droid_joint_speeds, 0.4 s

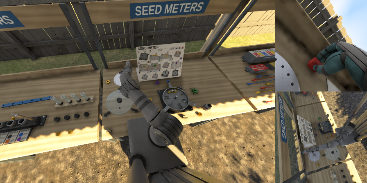R joints -37 76 -43 62 -42 2 88, 726 111 27, 36 -13 -92, 92 -7 37, 16, tips 13 27 104, 20 56 105, 6 55 105. Torso joints 593. Base. Head -10 58. Camera 8 148 701, 52 -9 -85, -17 -98 0

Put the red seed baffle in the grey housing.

[0.00, 0.00, 0.00, 0.00, 0.00, 0.00, 0.00, 0.72, 0.000, -0.014, 0.001, 0.000, 0.009, 0.001, 0.000, 0.010, -0.001, 0.000, 0.000, 0.000, 0.000, 0.00, 0.00]
